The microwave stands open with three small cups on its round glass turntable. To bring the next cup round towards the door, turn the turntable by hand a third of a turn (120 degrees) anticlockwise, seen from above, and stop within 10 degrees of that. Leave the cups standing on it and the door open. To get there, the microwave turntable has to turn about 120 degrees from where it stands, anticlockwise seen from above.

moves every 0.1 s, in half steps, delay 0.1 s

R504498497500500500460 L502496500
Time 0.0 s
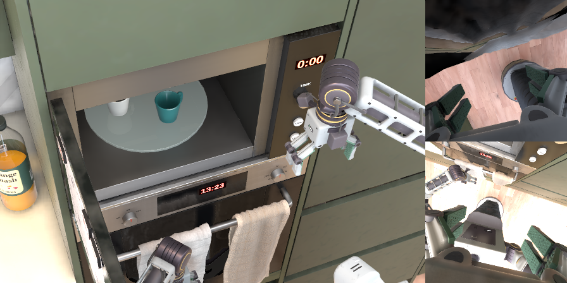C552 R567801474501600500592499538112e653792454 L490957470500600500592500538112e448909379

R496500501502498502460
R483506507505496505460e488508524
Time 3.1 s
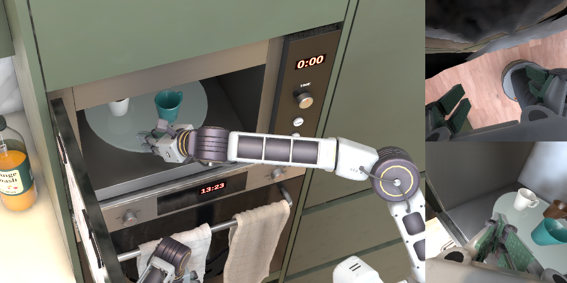C552 R472845516432558546556500583000e611811473 L490957470501600500592500538112e448909379

hold
hold
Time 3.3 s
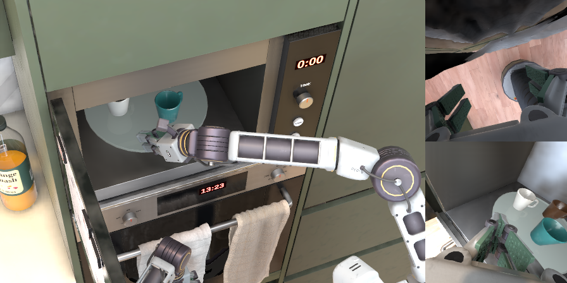C552 R472845516432557546556500583000e612811473 L490957470501600500592500538112e448909379

hold
hold
Re495518519
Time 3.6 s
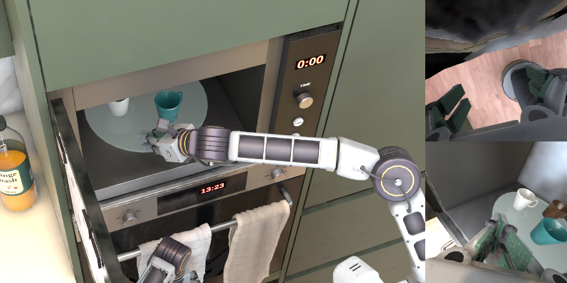C552 R472845516432558546556500583000e612811473 L490957470501600500592500538112e448909379

R506498499e498530533
Re497536539
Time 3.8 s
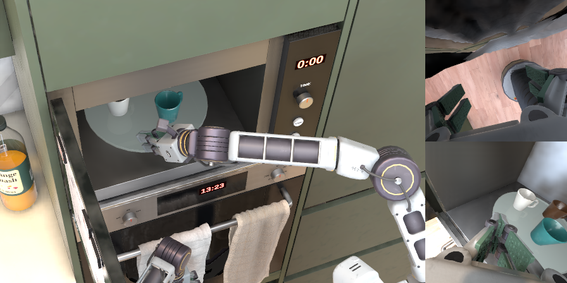C552 R472845515432558546556500583000e612812474 L490957470501600500592499538112e448909379

Re494538538
Re494538534
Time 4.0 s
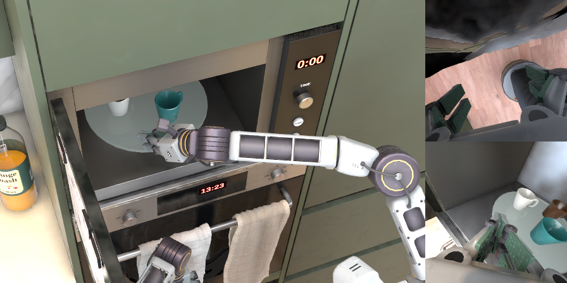C552 R472845515432558546556500583000e612815478 L490957470500600500592500538112e448909379

R504498499e491540532
R504498499e491540532
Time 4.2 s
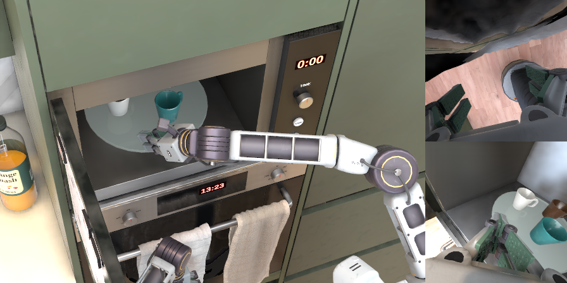C552 R472845516432557546556500583000e612818482 L491957470501600500592500538112e448909379

Re489542530
Re489542528
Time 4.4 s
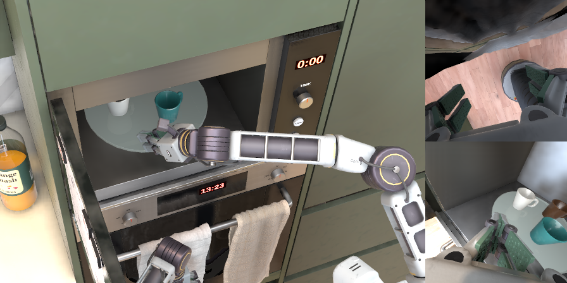C552 R472845515432557546556500583000e612822485 L490957470501600500592499538112e448909379

R499500504e482546524
R488502514e471538511
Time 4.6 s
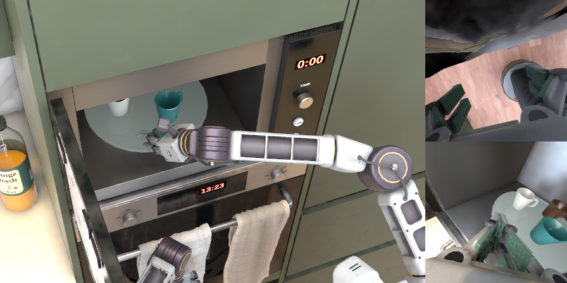C552 R472845515432557546556500583000e612826488 L490957470500600500592500538112e448909379

R468508528502500502500e453536496
R446512540503498504500
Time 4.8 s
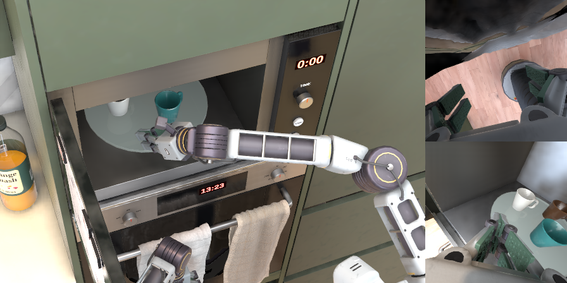C552 R470845518432557546556500583000e610829489 L491957470500600500592500538112e448909379

R437518546
R441518545502498502500
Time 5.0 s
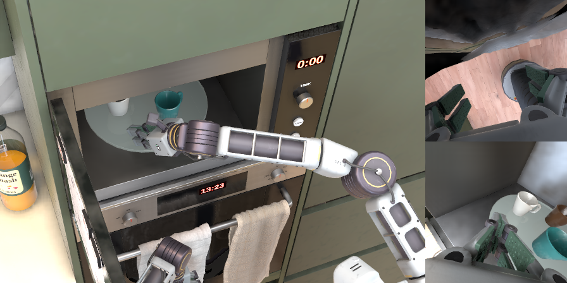C552 R463847522431556546555500583000e604833488 L491957470500600500592500538112e448910379

R450516539503498504500
R459514534503498504500
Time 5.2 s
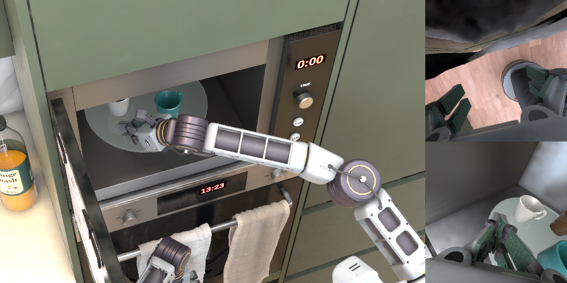C552 R456849527431556545555500584000e596837485 L490957470500600500592500538112e448910379

R470516528503498504500
R479518518
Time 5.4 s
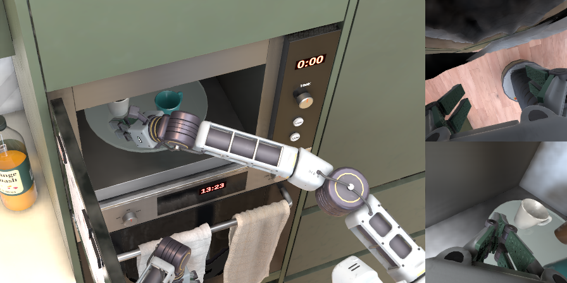C552 R452851531430556545554500584000e590841481 L490957470500600500592500538112e448910379

R491522508
R500522500
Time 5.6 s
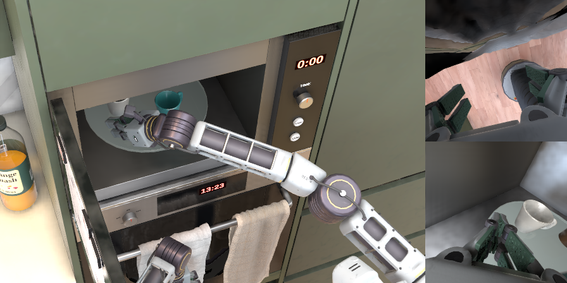C552 R449853533429555545554500584000e585844478 L491957470500600500592500538112e448910379

R506520499
R510516496
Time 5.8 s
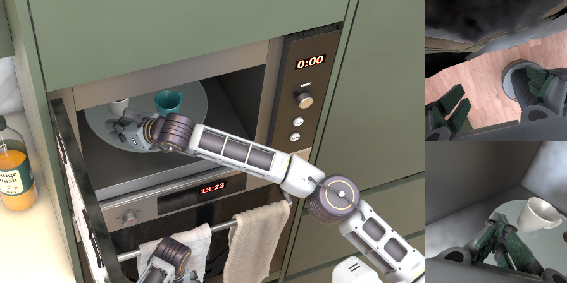C552 R449856533429554545554500584000e585846478 L490957470501600500592500538112e448910379

R517512491500502500500
R526512485500506498500
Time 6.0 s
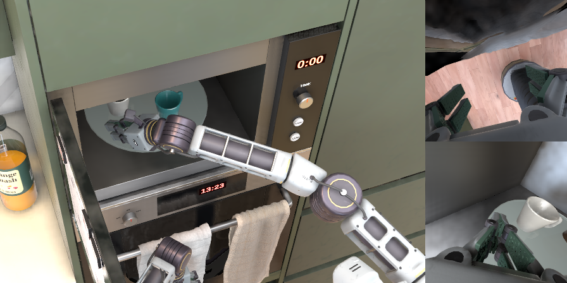C552 R450856532429553545554500584000e586846480 L491957470500600500592500538112e448910379

R539512481500512498500
R553510478498516498500
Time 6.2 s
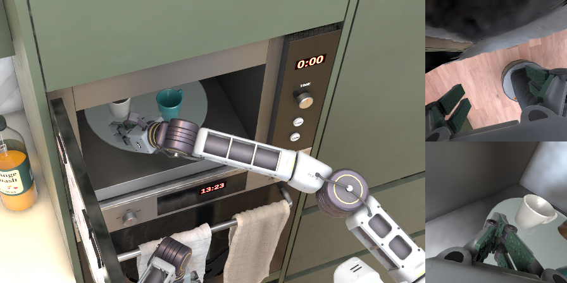C552 R453856531430553548556499583000e590844482 L491957470500600500592500538112e448910379

R570510480498520498500
R582510482498524498500
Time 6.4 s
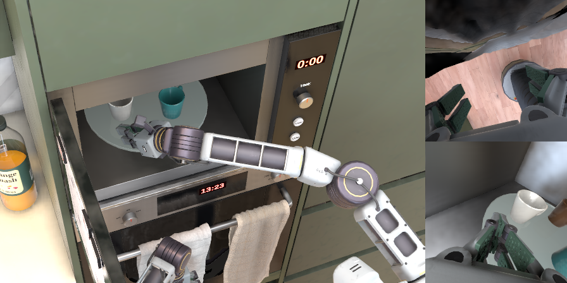C552 R458856529433553552561500579000e595840485 L490957470501600500592499538112e448910379

R592510490498526498500
R598508501496528499500
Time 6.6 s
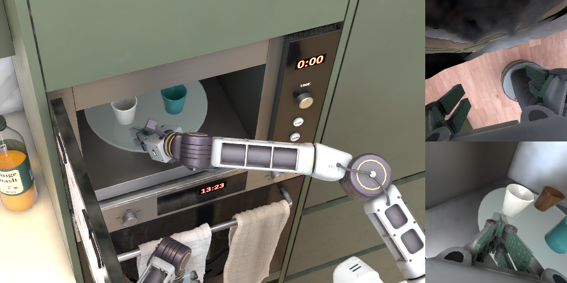C552 R467856528438553558568500574000e603835488 L491957470501600500592499538112e448910379

R598508515496528499500
R594508526497530496500
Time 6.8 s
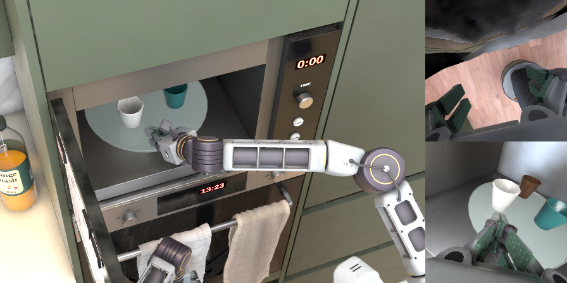C552 R477856529443553563574500567000e610831490 L491957470501600500592499538112e448910379

R590508539497530496500
R584508550496530499500
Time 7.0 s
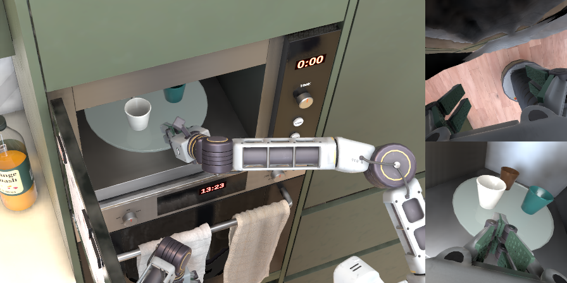C552 R486856533450553569581500559000e615828491 L491957470501600500592499538112e448910379

R578508561496530499500
R570508573498530498500
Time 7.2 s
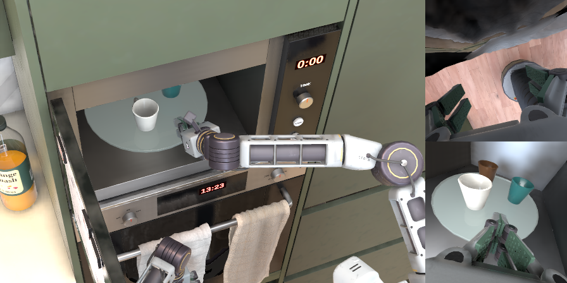C552 R494856538457553573586501551000e620827492 L490957470501600500592499538112e448910379

R559510581498530498500
R548510589498530498500
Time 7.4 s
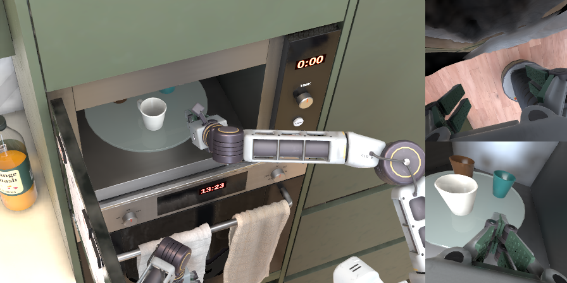C552 R500856546464553577591500542000e622827493 L490957470501600500592499538112e448910379

R535510583497526496500
R523510571498522498500
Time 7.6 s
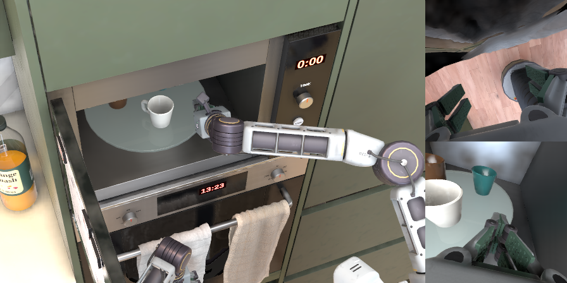C552 R504856556472553580595501532000e621828493 L491957470500600500592500538112e448910379

R513510552498516498500
R510510535498512498500
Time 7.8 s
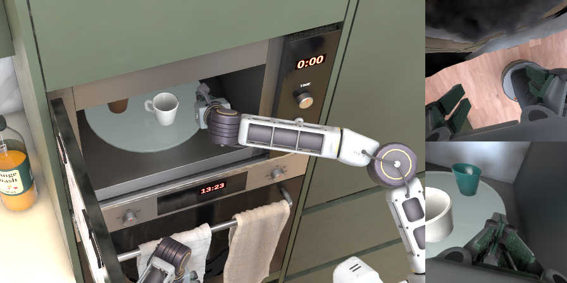C552 R505856562477553582597501526000e618829493 L490957470500600500592500538112e448910379

R507510519
hold
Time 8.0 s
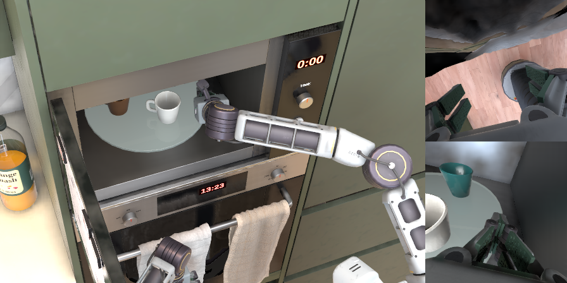C552 R505856565480553582597500523000e615831493 L490957470500600500592500538112e448910379

hold
R508508501
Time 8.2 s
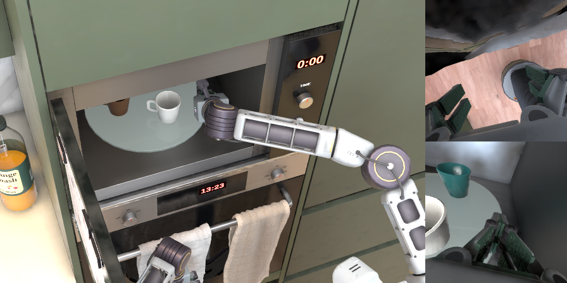C552 R505856566480553582597501523000e615831493 L490957470501600500592499538112e448910379

R508494501
R508480499
R511474484
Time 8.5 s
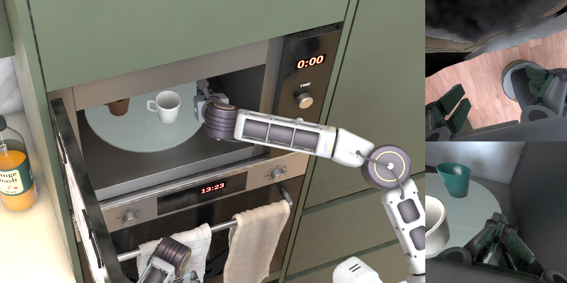C552 R505856566481554582597500523000e615831493 L490957470501600500592499538112e448910379

R513474461498498500500
R518478432498496498500
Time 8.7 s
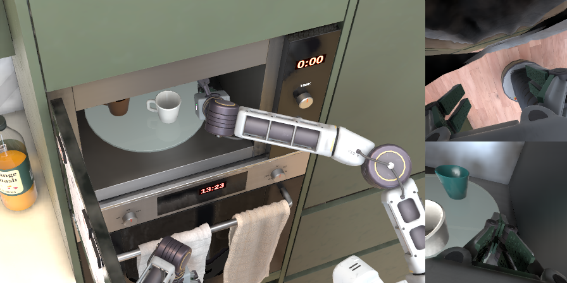C552 R506854565481554582597500522000e615830492 L491957470501600500592500538112e448910379

R519478409498494498500
R512478396496492499500
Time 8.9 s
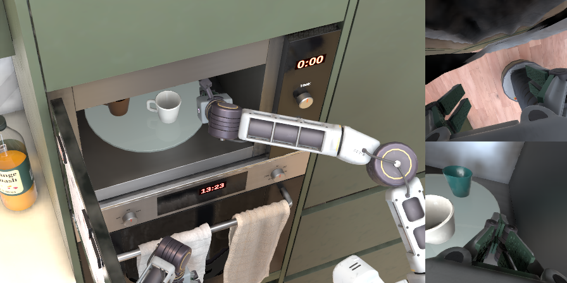C552 R507852559480555581597500524000e618827492 L490957470501600500592500538112e448909379

R508480397496492499540
R500482396496492499540e507472483
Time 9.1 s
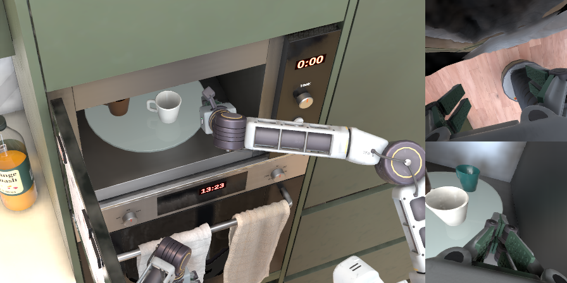C552 R509850549478556580596500527000e622824491 L490957470500600500592500538112e448909379

R496482397496494499540
R490480396496494499540
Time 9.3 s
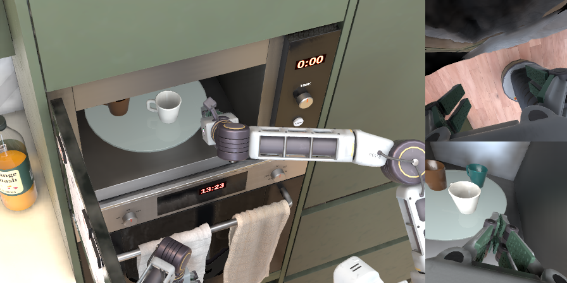C552 R509849538476557579596500529008e624821489 L490957470501600500592500538112e448909379

R488480397496492499540
R484478397496492499540
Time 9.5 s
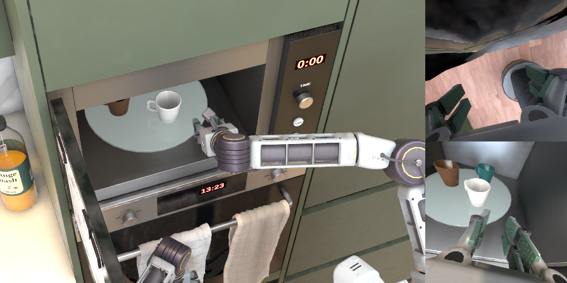C552 R508847528475558578595500531046e624818487 L490957470501600500592500538112e448909379

R483480402496494499540
R485484425496494501536
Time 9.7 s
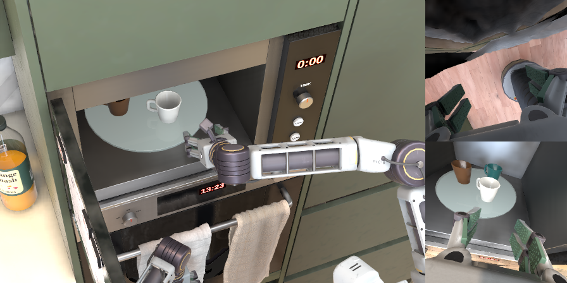C552 R506845517472559576594500534077e623816484 L490957470501600500592500538112e448909379

R492490453
R500494480
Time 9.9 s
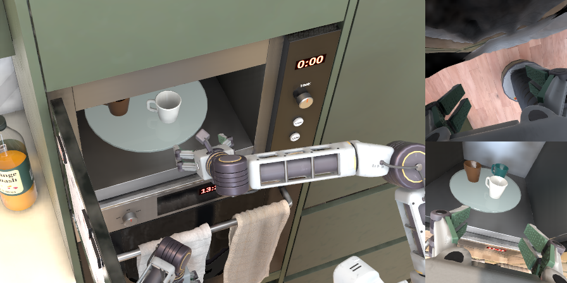C552 R504843509471560575593500536112e621814482 L490957470501600500592499538112e448909379

hold
hold
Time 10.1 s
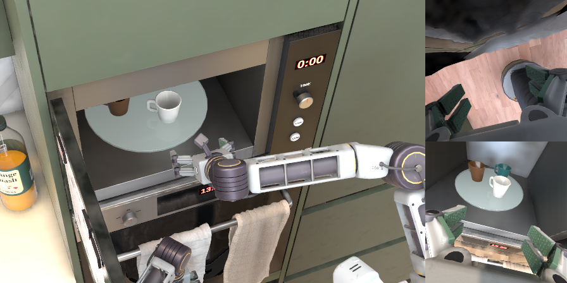C552 R503843506470560574593500537112e620814481 L490957470501600500592499538112e448909379

hold
hold
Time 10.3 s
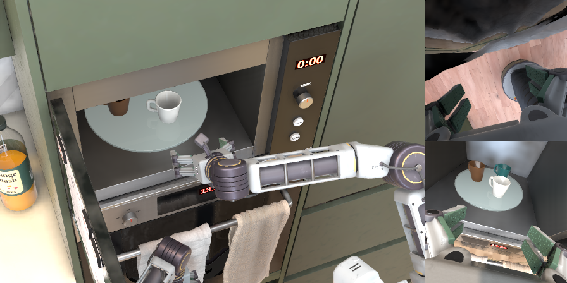C552 R503843506470560574593500537112e620814481 L490957470500600500592500538112e448909379

hold
R504496497
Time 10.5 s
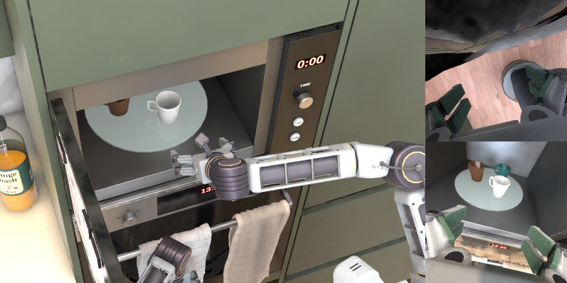C552 R504843506470560574593500537112e620814481 L490957470500600500592500538112e448909379

R504496497
R504496497
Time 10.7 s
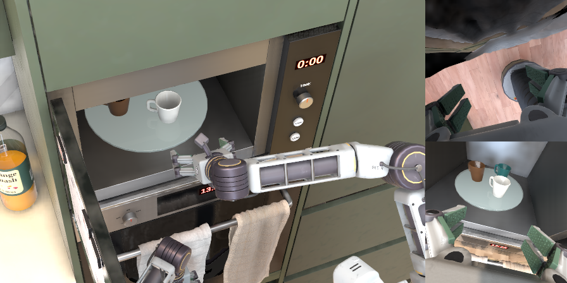C552 R503843506470560574593500537112e620814481 L490957470501600500592500538112e448909379

hold
hold
